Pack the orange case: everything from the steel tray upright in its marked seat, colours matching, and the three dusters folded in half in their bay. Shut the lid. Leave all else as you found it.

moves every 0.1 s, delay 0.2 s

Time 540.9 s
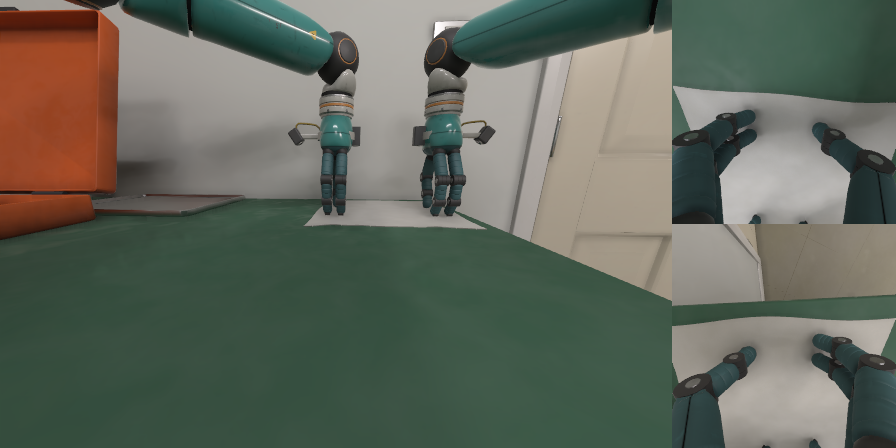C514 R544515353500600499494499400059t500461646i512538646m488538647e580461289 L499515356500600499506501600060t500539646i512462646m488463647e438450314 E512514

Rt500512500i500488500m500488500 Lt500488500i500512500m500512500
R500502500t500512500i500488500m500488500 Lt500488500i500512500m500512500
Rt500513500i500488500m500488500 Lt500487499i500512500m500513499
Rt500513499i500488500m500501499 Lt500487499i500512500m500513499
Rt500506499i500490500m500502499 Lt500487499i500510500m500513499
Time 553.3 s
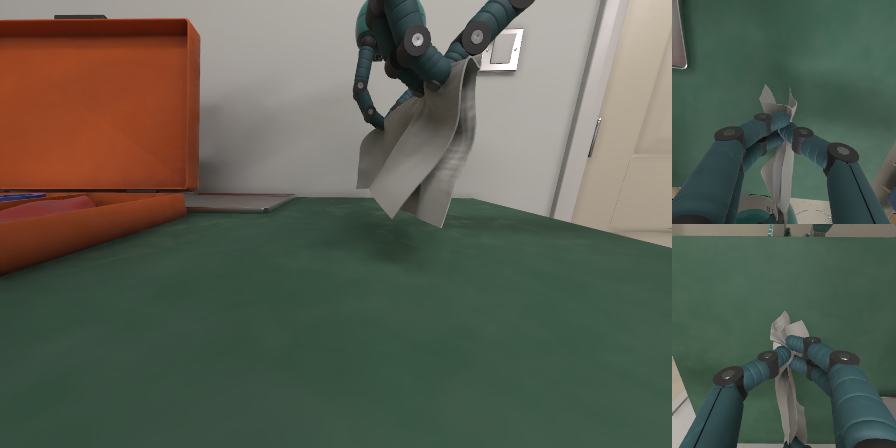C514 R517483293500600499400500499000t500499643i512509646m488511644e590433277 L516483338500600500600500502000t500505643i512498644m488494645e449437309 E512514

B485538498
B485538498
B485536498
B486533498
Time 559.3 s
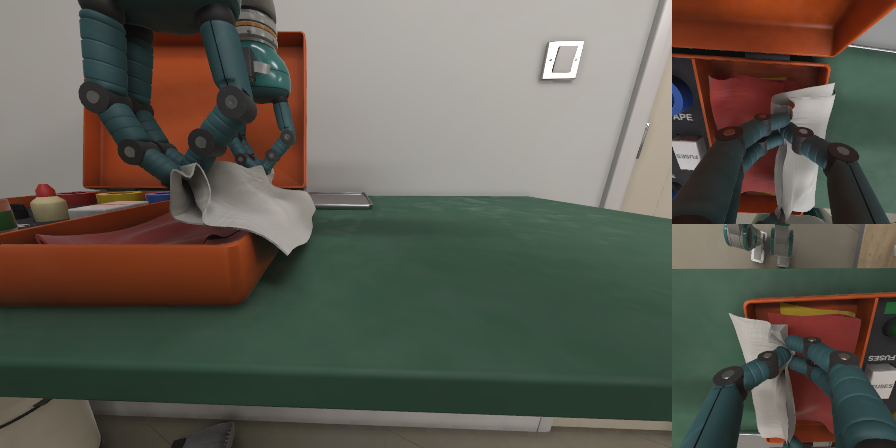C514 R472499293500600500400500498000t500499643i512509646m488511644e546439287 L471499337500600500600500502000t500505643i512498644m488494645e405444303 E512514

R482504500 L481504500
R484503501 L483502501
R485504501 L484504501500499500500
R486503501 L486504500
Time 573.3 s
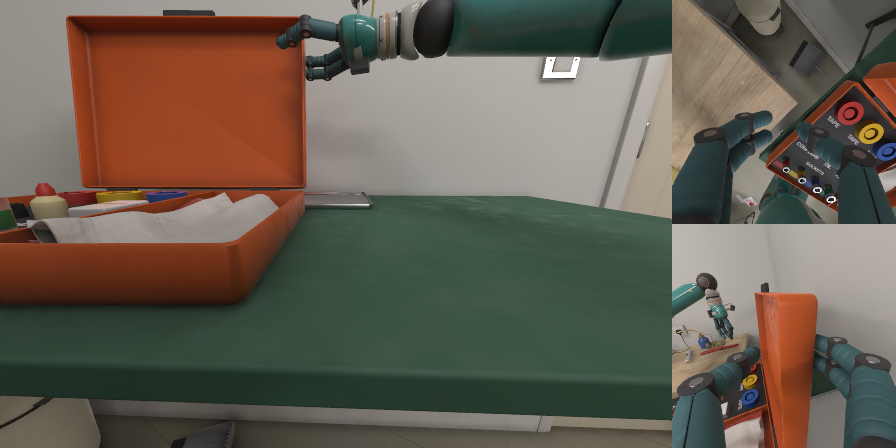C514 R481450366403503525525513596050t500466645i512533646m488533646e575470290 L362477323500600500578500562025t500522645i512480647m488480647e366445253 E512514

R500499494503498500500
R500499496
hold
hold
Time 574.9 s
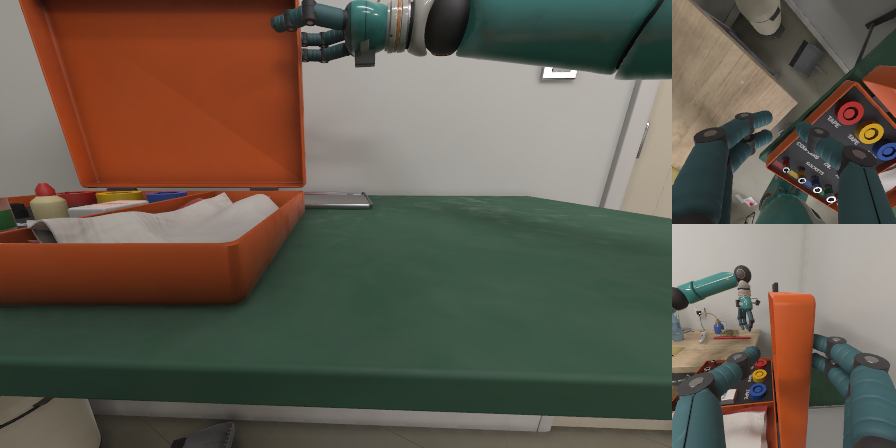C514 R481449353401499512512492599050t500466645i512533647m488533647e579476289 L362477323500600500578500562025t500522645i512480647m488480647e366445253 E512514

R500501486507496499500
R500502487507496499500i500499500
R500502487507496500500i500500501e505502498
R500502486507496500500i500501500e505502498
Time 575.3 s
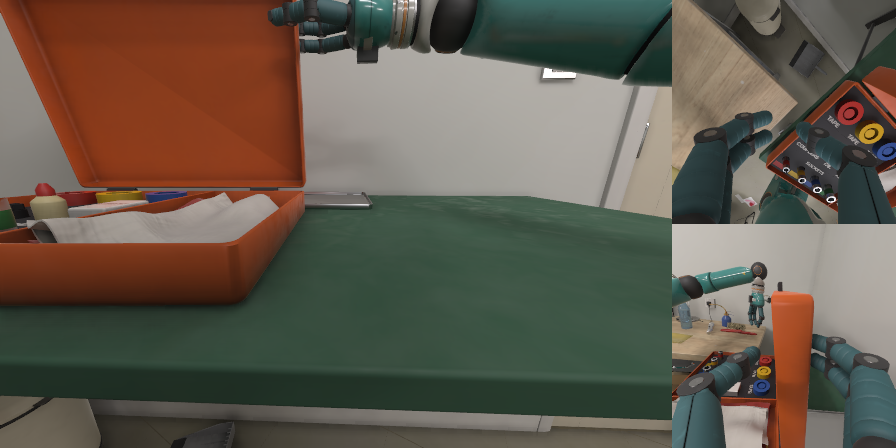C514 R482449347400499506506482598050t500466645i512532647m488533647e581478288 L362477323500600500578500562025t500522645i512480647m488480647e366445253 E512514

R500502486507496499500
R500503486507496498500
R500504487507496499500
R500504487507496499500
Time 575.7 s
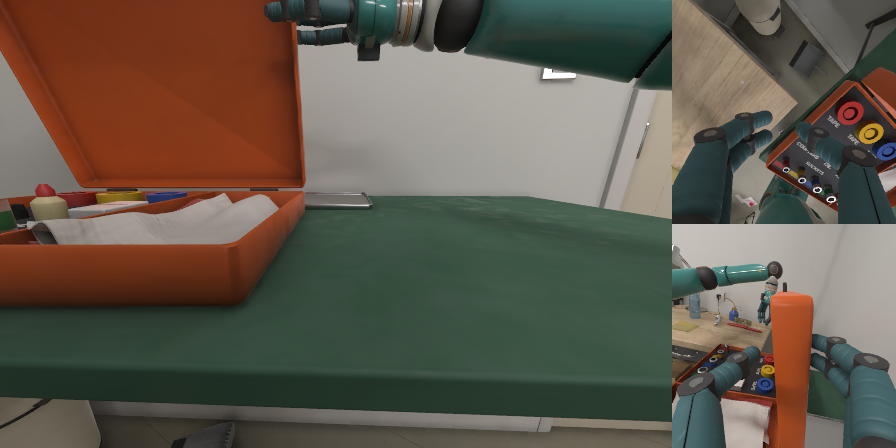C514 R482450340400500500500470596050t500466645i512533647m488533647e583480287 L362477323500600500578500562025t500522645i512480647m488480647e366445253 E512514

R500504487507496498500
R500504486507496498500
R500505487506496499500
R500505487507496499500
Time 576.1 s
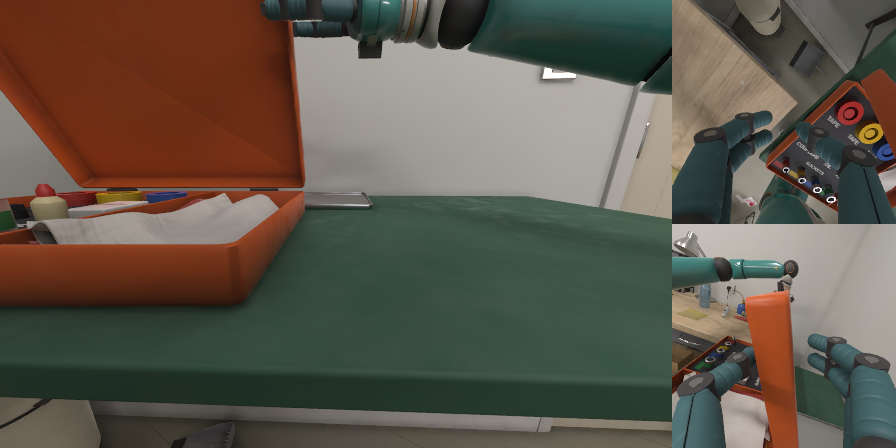C514 R482452334400503494493460592051t500465645i512533647m488533647e584481286 L362477323500600500578500562025t500522645i512480647m488480647e366445253 E512514

R500505487507497498500
R500505488507497498500
R500506488507496498500
R500506488507496498500
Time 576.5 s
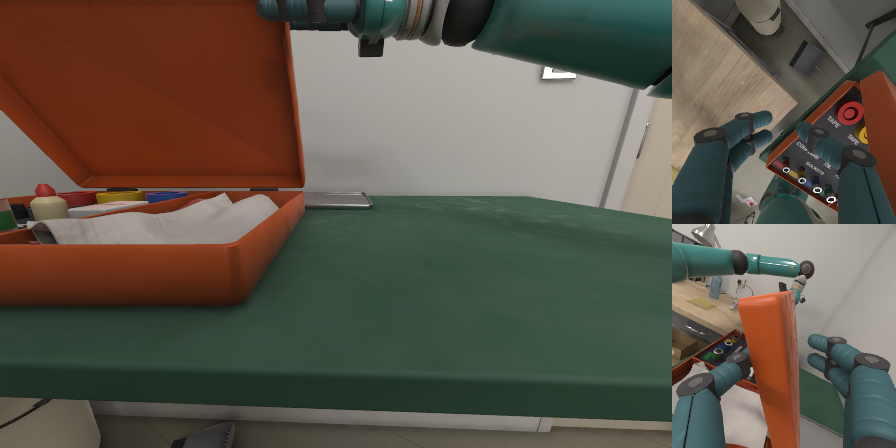C514 R482454329401506490488451587051t500465645i512533647m488533647e586483285 L362477323500600500578500562025t500522645i512480647m488480647e366445253 E512514

R500507488507497498500t500501500
R500507488507497498500
R500507488507497498500
R500507489507496497500e505498499
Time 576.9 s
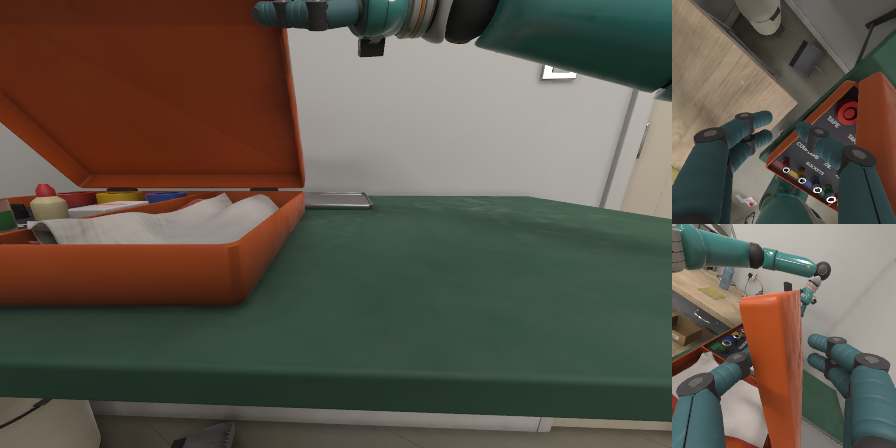C514 R481458323402510485482443580051t500465646i512533647m488533647e587485285 L362477323500600500578500562025t500522645i512480647m488480647e366445253 E512514

R500507489507497497500e505497499
R500507490506497498500e504499498
R500506491505497498500t500502500e502500499
R500506493504498498500
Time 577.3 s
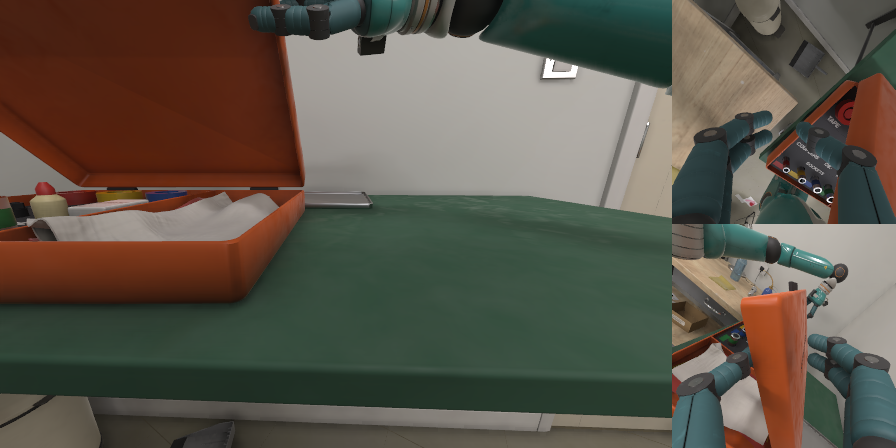C514 R481460318403515482477435573051t500465646i512533647m488533647e589484284 L362477323500600500578500562025t500522645i512480647m488480647e366445253 E512514

R500503496503499499500
R501501498502499499500
R501501499
hold
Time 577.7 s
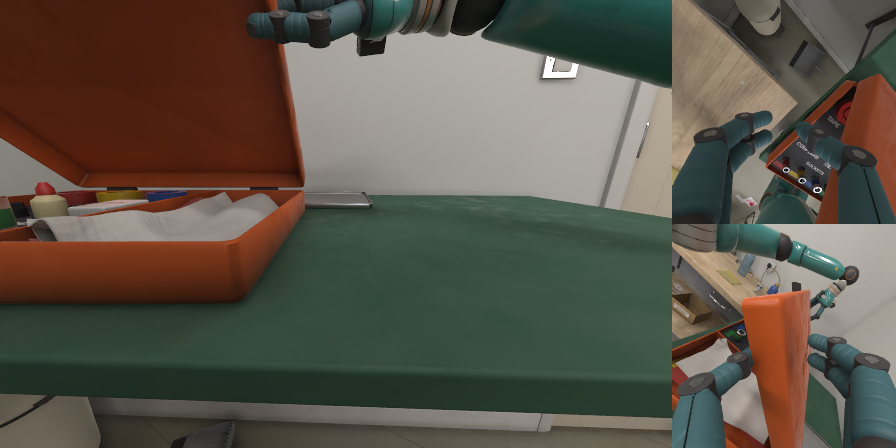C514 R481462315403518481474432568050t500466646i512533647m488533647e590485284 L362477323500600500578500562025t500522645i512480647m488480647e366445253 E512514

R500500500
hold
Rt500501499
R500501499501500500500
R500502498
R500503497502499499500
R501505495504498498500
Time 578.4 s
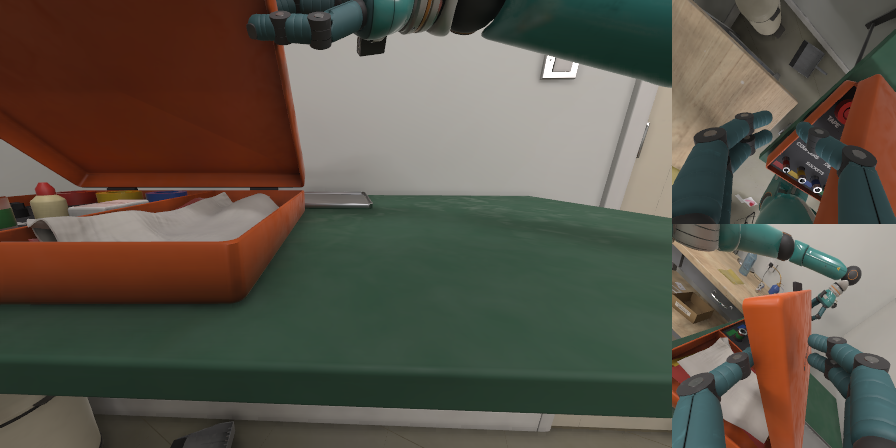C514 R481463315404519481473431568050t500466645i512533647m488533647e590485284 L362477323500600500578500562025t500522645i512480647m488480647e366445253 E512514

R500506492506498498500
R500508491506498498500
R500509491506498497500
R500510491507498497500t500502500
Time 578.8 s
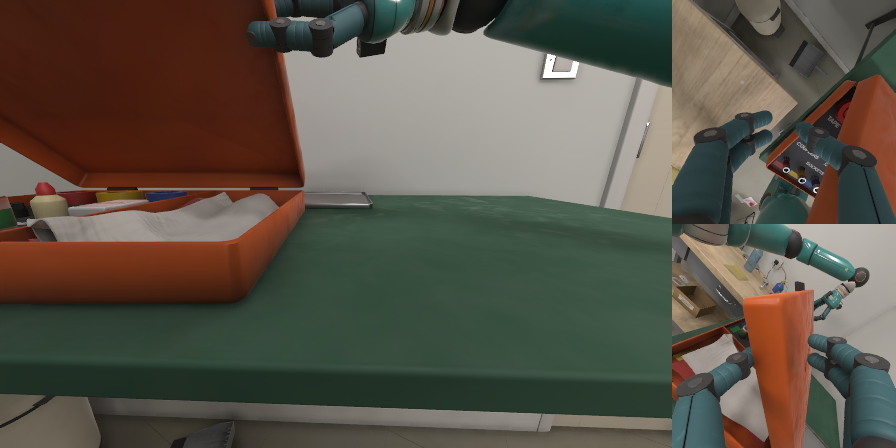C514 R481465313404522480470428563050t500466645i512533647m488533647e590485283 L362477323500600500578500562025t500522645i512480647m488480647e366445253 E512514

R500510490507497497500
R500510491507497497500
R500510491507498497500
R500511491507498497500
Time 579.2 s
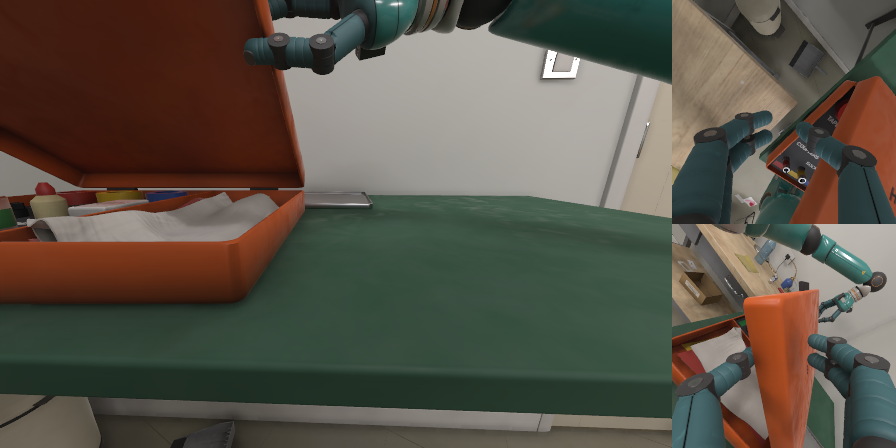C514 R481469309406526480467424556050t500466645i512533647m488533647e592486282 L362477323500600500578500562025t500522645i512480647m488480647e366445253 E512514

R500511492507498497500t500501501
R500511492507498496500
R500511492507498496500
R500511493507498497500
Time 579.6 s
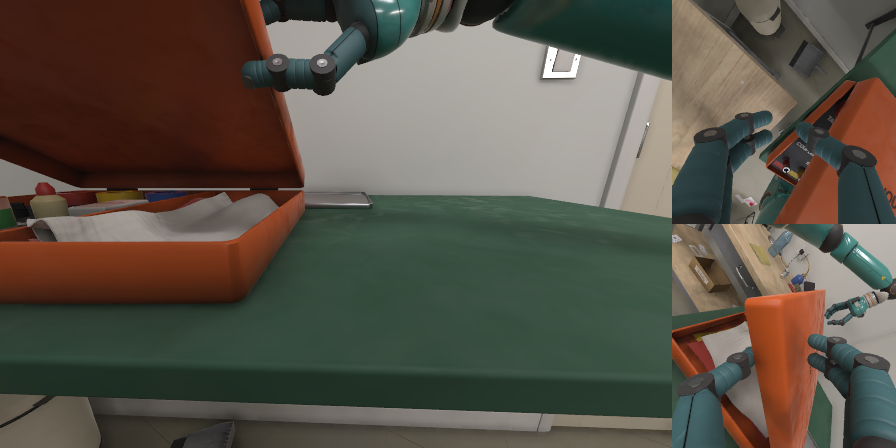C514 R481474305408533480461420545050t500466646i512533647m488533647e593486282 L362477323500600500578500562025t500522645i512480647m488480647e366445253 E512514

R500512493507498497500t500502499
R500512493507499496500e505495498
R500512493507499497500e505495498
R500512494507499497500
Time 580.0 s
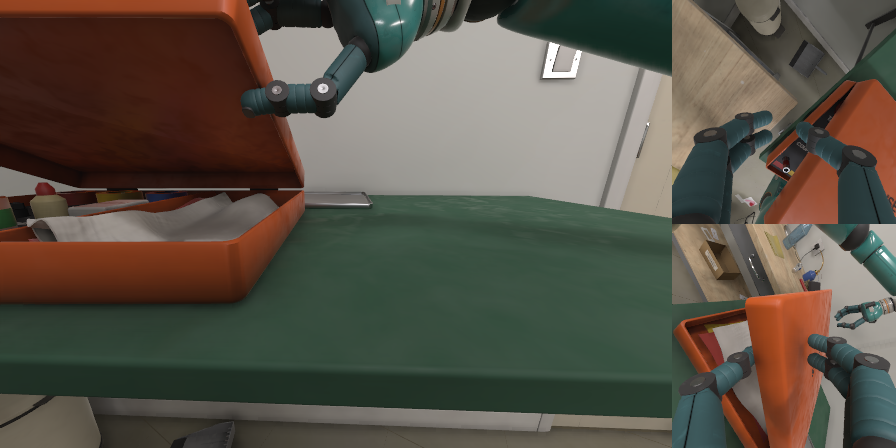C514 R481480301410540481456418535051t500465646i512533647m488533647e594486281 L362477323500600500578500562025t500522645i512480647m488480647e366445253 E512514

R500513494507499498500
R500512494507499498500t500502499
R501513495507499498500
R500512495507500498500
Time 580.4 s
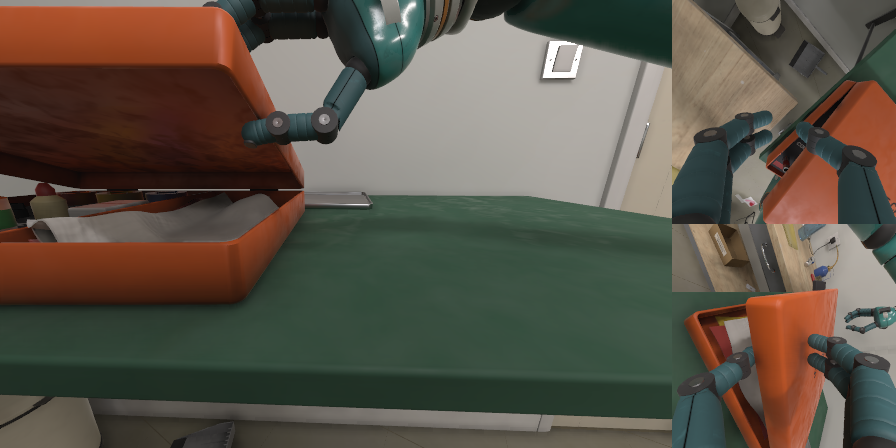C514 R481485299412545485452416526051t500466646i512533647m488533647e596485280 L362477323500600500578500562025t500522645i512480647m488480647e366445253 E512514

R500512496506500498500
R500511496506499499500
R500510496506499499500
R500509497505500499500
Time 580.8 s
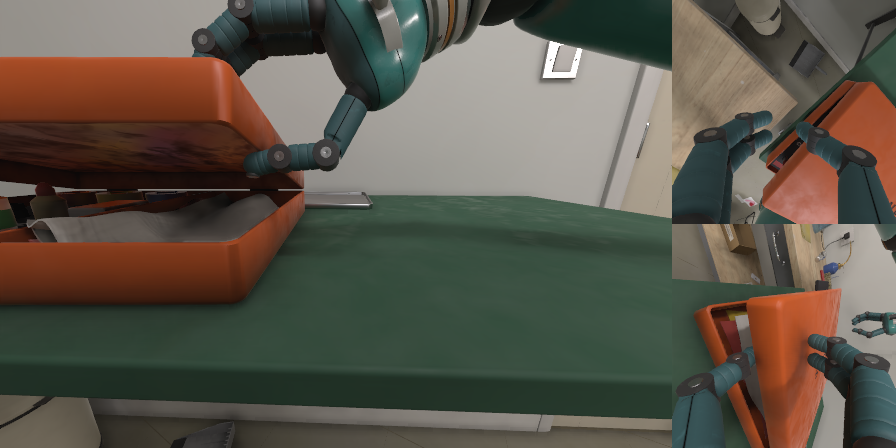C514 R481491297414549489450415517050t500466645i512533647m488533647e598487279 L362477323500600500578500562025t500522645i512480647m488480647e366445253 E512514

R500507498504500499500
R500507498503500499500
R500505499503500499500
R500504499502500499500
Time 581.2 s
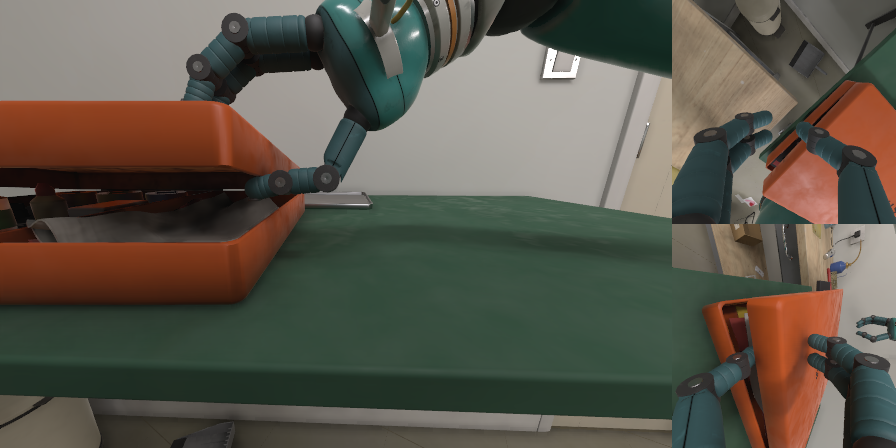C514 R481495295414551492449415510051t500466645i512533647m488533647e599488278 L362477323500600500578500562025t500522645i512480647m488480647e366445253 E512514

R500502499
R501501499501500500500t500503500
hold
R500500500
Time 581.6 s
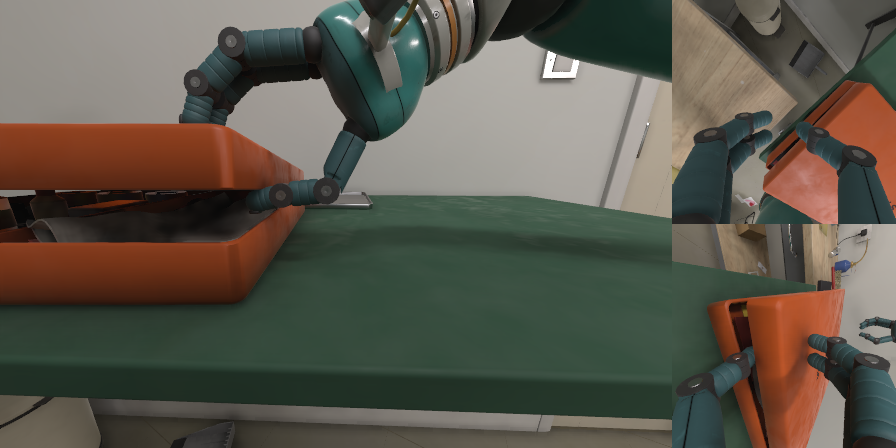C514 R481497295415552494448415508051t500466645i512533647m488533647e599488277 L362477323500600500578500562025t500522645i512480647m488480647e366445253 E512514

Rt500502500
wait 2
R501500500
R502500500
R503500500
R503501500
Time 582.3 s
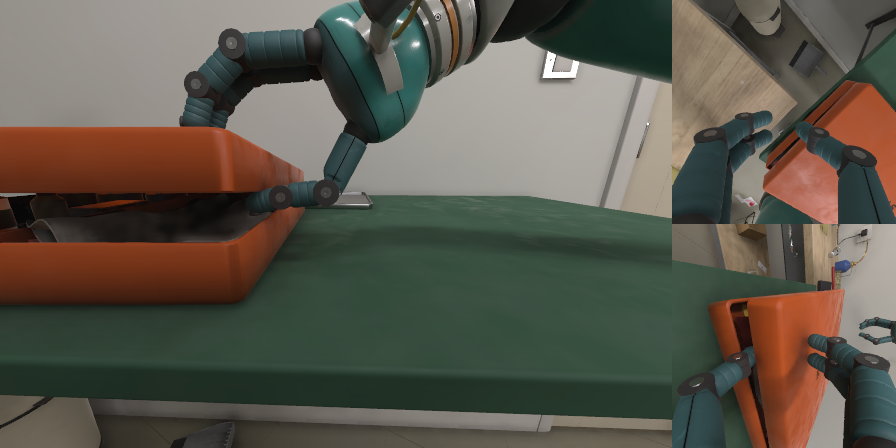C514 R481498295415552494448415507050t500466646i512533647m488533647e599489277 L362477323500600500578500562025t500522645i512480647m488480647e366445253 E512514

R503501500
R504501500
hold
R503501500
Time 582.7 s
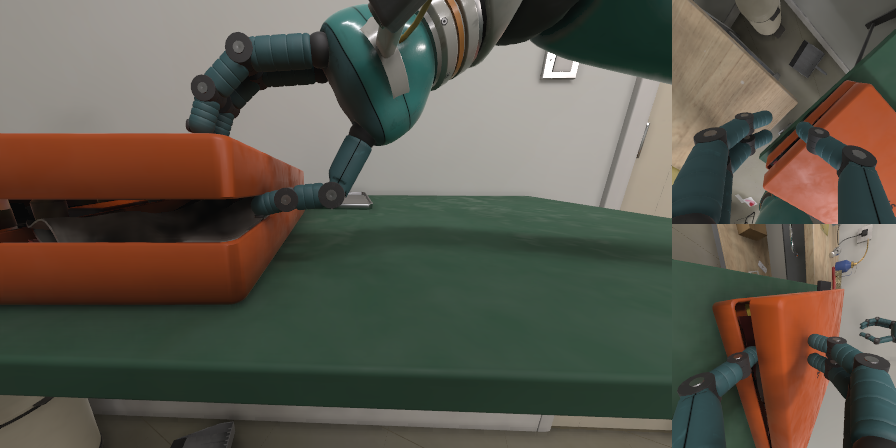C514 R482498295415552494448415507050t500466646i512533647m488533647e600489276 L362477323500600500578500562025t500522645i512480647m488480647e366445253 E512514

R503501500
R502501500
R501501500
R502502500
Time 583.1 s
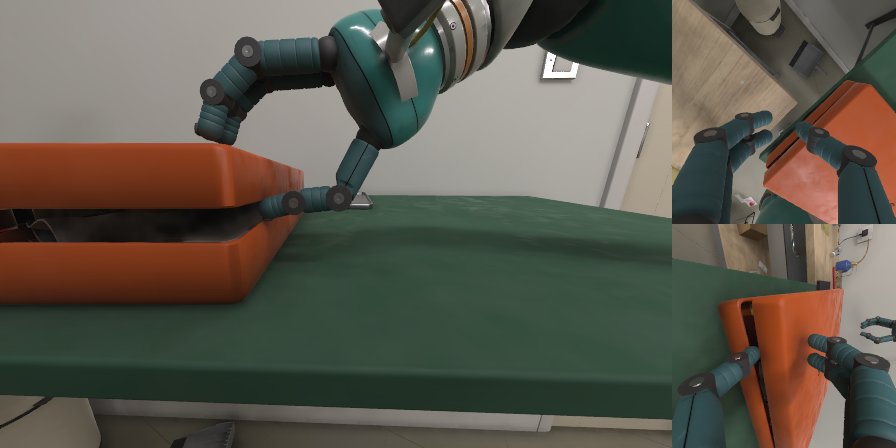C514 R483499295415552494448415507050t500466646i512533647m488533647e601490275 L362477323500600500578500562025t500522645i512480647m488480647e366445253 E512514

R502502500
R501502500
R501502500
R501502500t500499500
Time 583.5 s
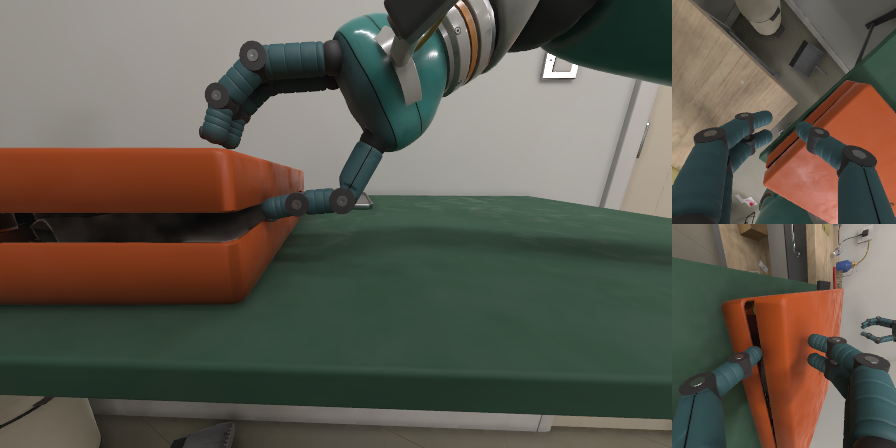C514 R484499295415552494448415507049t500468645i512533647m488533647e602490275 L362477323500600500578500562025t500522645i512480647m488480647e366445253 E512514

R502503500t500498500
R502503500t500497500
R502502500
R502501500
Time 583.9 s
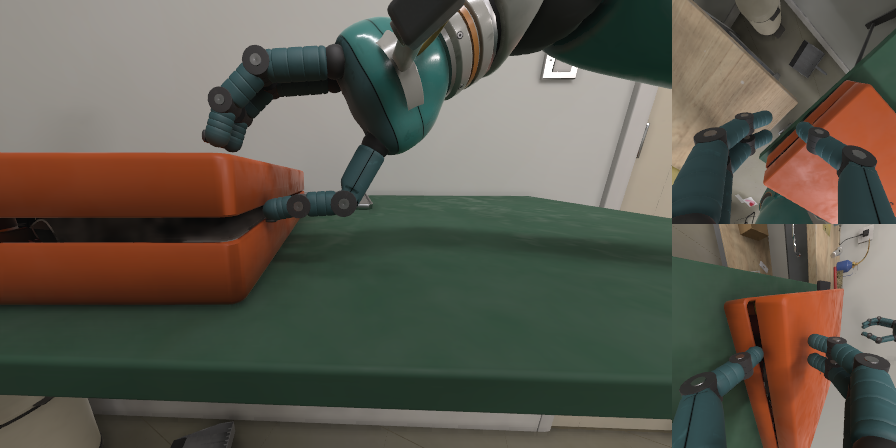C514 R484500295415552494448415507048t500468645i512533647m488533647e602490275 L362477323500600500578500562025t500522645i512480647m488480647e366445253 E512514

R503500500
R503500500
R502500500
hold
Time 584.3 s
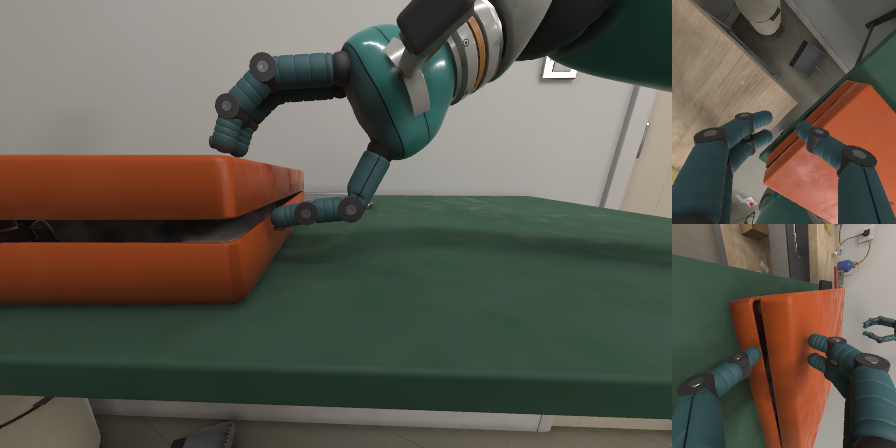C514 R485501295415552494448415507050t500466645i512533647m488533647e603491274 L362477323500600500578500562025t500522645i512480647m488480647e366445253 E512514

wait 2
R499501500
R499503500
R498504500
R498503500
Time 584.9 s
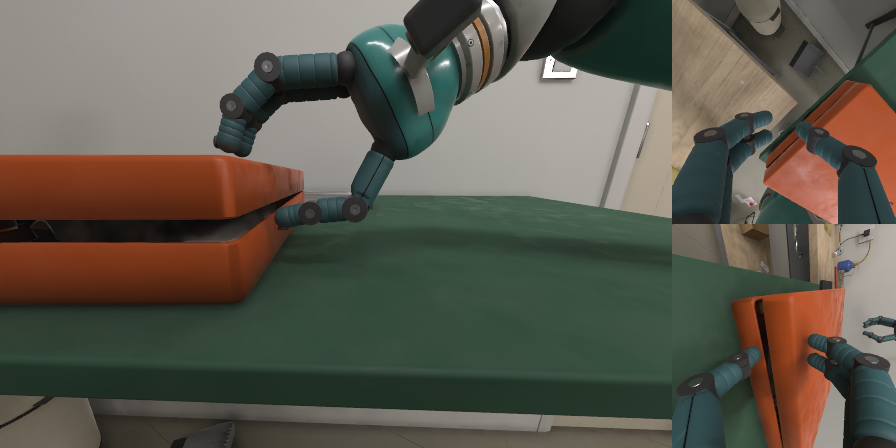C514 R486501295415552494448415507050t500466645i512533647m488533647e603491274 L362477323500600500578500562025t500522645i512480647m488480647e366445253 E512514

R499503500
R500503500
R500503500m500499499
R500503500
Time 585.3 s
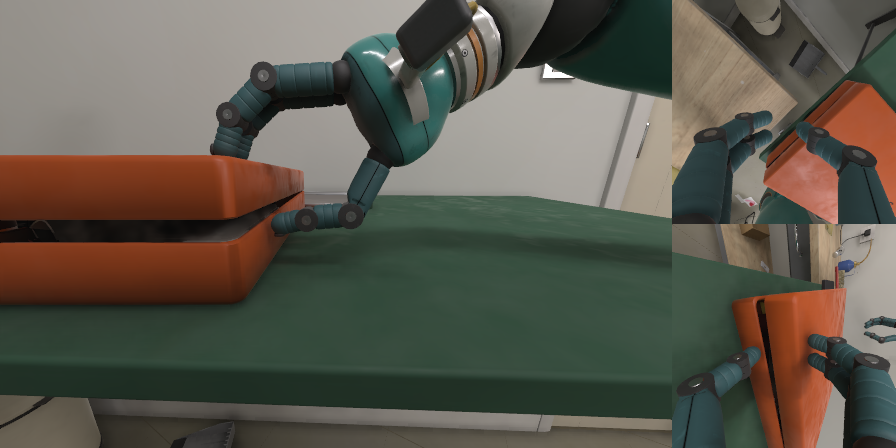C514 R485502295415552494448415507050t500466645i512533647m488533647e603492274 L362477323500600500578500562025t500522645i512480647m488480647e366445253 E512514

R500503500500500499500
R500503500i500499500
R500504500m500497500
Ri500498500m500496500
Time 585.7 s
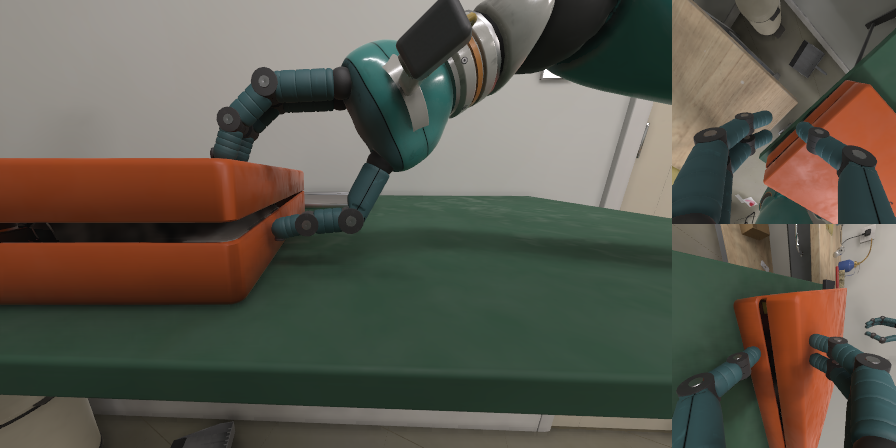C514 R485503295415552494448415507051t500466645i512534647m488535646e603492273 L362477323500600500578500562025t500522645i512480647m488480647e366445253 E512514

R500504500
R499505500i500497500m500495500
R499505500m500494500
R500506500i500496500
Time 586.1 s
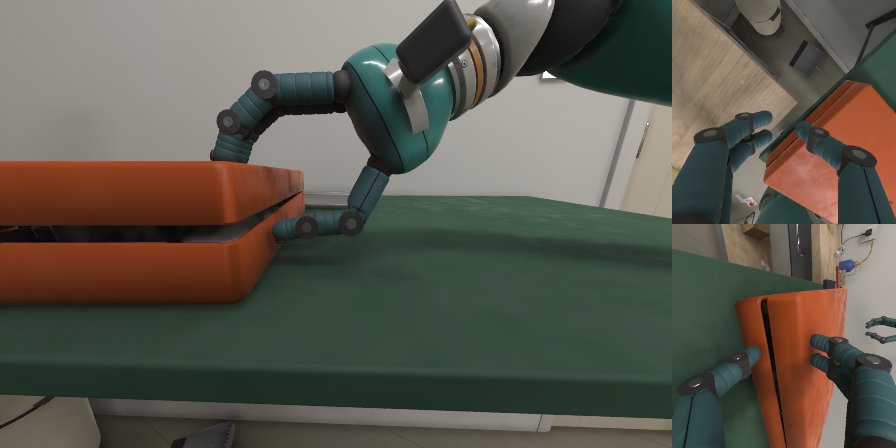C514 R485504295414552495448415507052t500466645i512535647m488536646e603493273 L362477323500600500578500562025t500522645i512480647m488480647e366445253 E512514

R500506500m500493500
R499506500
R499506501i500495500m500492500
R500506501
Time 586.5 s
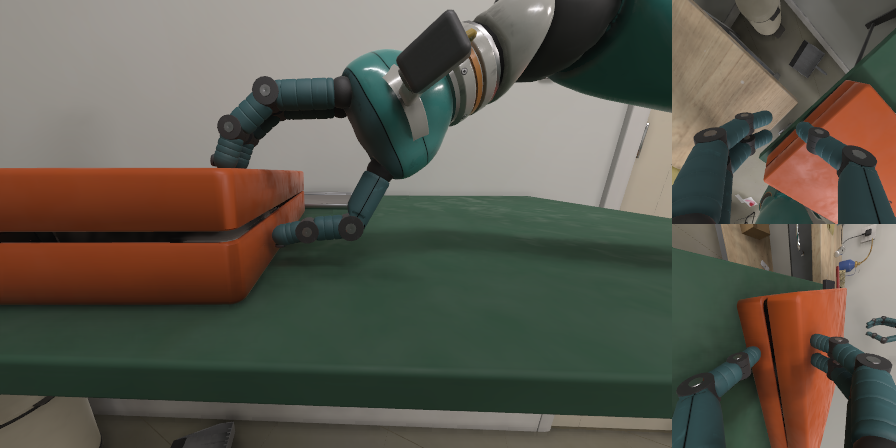C514 R485504295414551495449415507052t500466645i512535647m488536647e603493273 L362477323500600500578500562025t500522645i512480647m488480647e366445254 E512514

Rm500492499
Rm500491499
Ri500496499
hold
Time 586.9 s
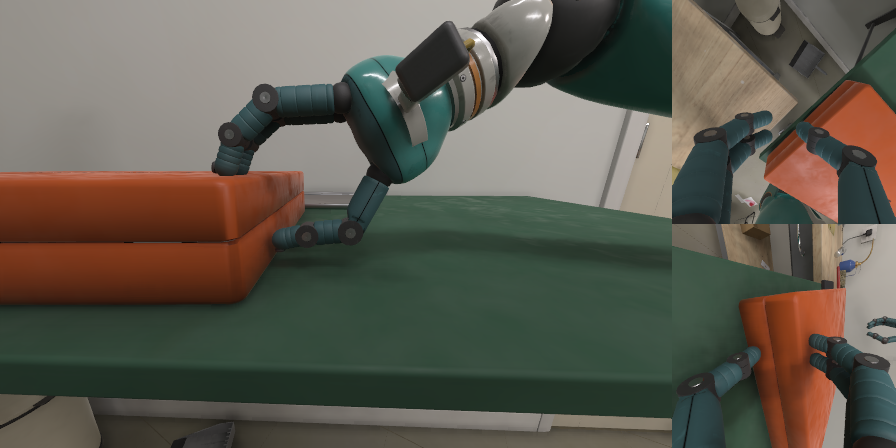C514 R485505295414551495449414507051t500466645i512533647m488535647e603494273 L362477323500600500578500562025t500522645i512480647m488480647e366445254 E512514

Rt500495500i500500499m500496499 Lt500504500i500496500m500496500
R500503501t500487500i500511500m500505500 Lt500512500i500487500m500487500
R501501501t500479500i500522500m500517500 L499499501t500520500i500480500m500480500
R502496501t500478500i500531499m500528500 L499498501t500525500i500475500m500475500
R504491500t500473500i500529499m500531499 L499497501t500526500i500473500m500473500
R506489500t500475499i500521499m500520500e505490500 L499496501t500528499i500473499m500472499
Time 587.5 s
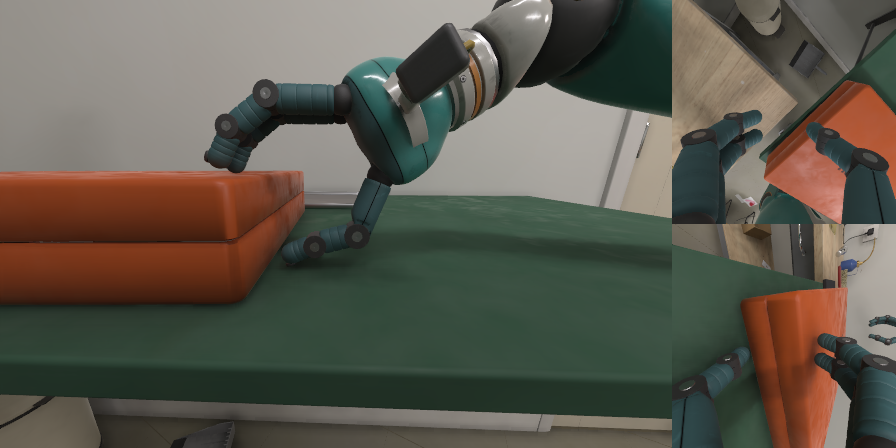C514 R486505295415552494448415507079t500451646i512548647m488545647e603494273 L362477323500600500578500562054t500537646i512465647m488465647e366444254 E512514

R509488501t500478497i500510500m500513499e506488499 L498495501t500524500i500477500m500477500
R513488502500500497500m500505500 L498495502t500515500m500485500
R516486503501500495500 L499496502i500490499m500490499
R518485503501500494500t500498499 L499496501t500505499
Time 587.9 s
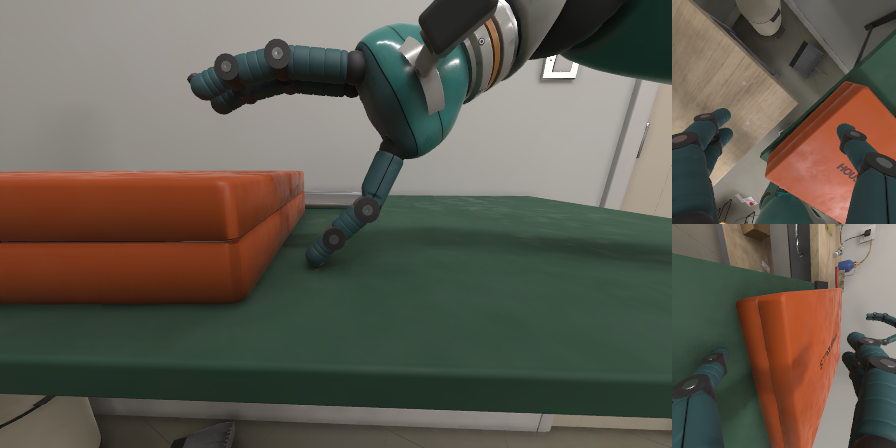C514 R489500295415553495447415507126t500428646i512574646m488573647e605490273 L361475323500600500578500562120t500570646i512433647m488433647e366444255 E512514

R519485504502500493500t500502501 L498496501t500503500
R520486504502501493500 L498495502i500499500m500499500
R519486504501501493500t500502501 L498495502
R520487504501500493500 L498496501t500499500
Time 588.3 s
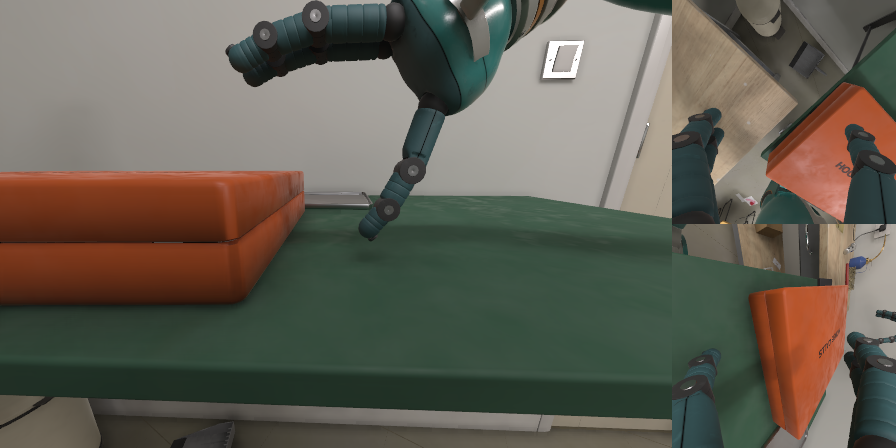C514 R496494297420561496439421505126t500423645i512574647m488574647e609482272 L360473324500600500579500562126t500576646i512426646m488426646e367444256 E512514

R520486504501500494500 L498496501
R519486504502500494500 L498495501
R519486504502500493500 L499495502
R519487504501501493500 L499496502
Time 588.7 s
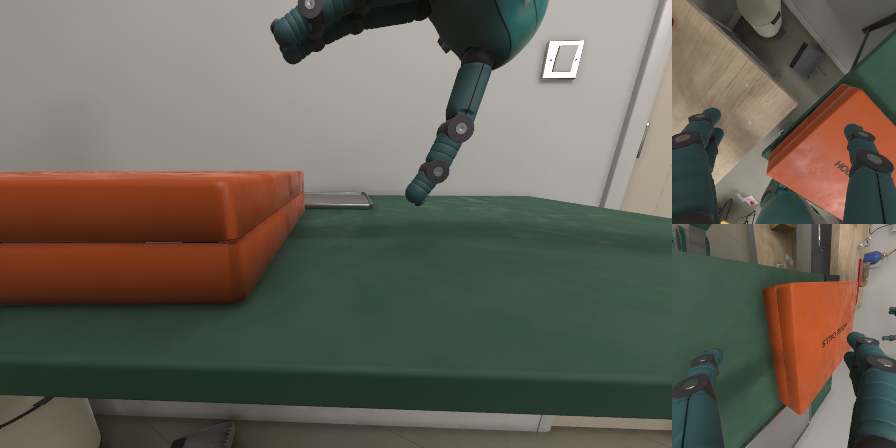C514 R505488298426568498432427504126t500424645i512574647m488574647e612475270 L359471325500600500578500562126t500575646i512426647m488426647e367444257 E512514

R519487504501501494500 L498496501
R517489503501500494500 L498496501
R514491503501500495500 L498497501
R511492503501500496500
